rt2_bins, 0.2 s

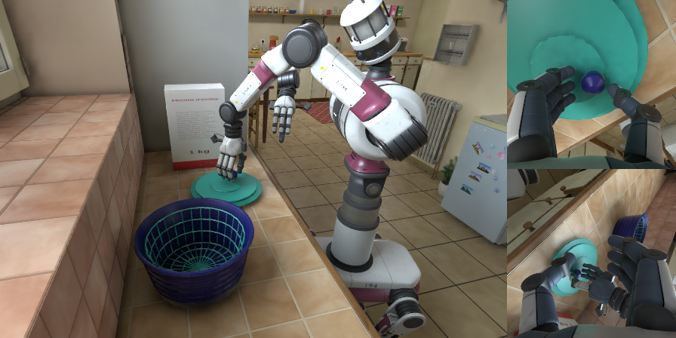R 358 -22 200, 11 73 -67, 10 66 74, 47, tips 0 -33 145, 23 31 147, 0 31 147, -23 31 147. L 526 21 59, 0 0 -100, -55 -84 0, 47, tips 0 33 145, 23 -32 147, 0 -32 147, -23 -32 147. Camera 441 964 567, 1 -89 -46, -100 -3 2

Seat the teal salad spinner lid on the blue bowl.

0 128 128 128 128 128 128 161 128 128 128 128 128 128 128 128 128 128 128 128 128 128 127 128 128 128 159 128 128 128 128 128 128 128 128 128 128 128 128
